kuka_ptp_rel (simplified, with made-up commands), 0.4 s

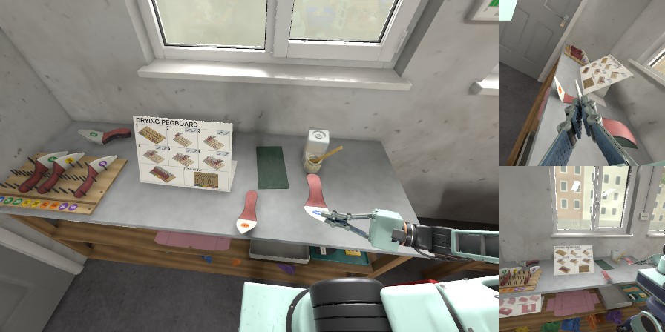R joints 85 59 30 119 28 67 -26, 314 -66 187, 27 94 -23, 64 0 76, 3. Torso joints 409. Base. Head 6 49. Camera -2 142 763, 66 7 -75, 10 -99 0

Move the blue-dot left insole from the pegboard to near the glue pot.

PTP_REL {A1 -0.05, A2 0.06, A3 -0.02, A4 -0.11, A5 0.00, A6 0.05, A7 0.06}
GRIP(0.0)
SET_base({forward 0.8, left -37.6, turn_left -0.09})
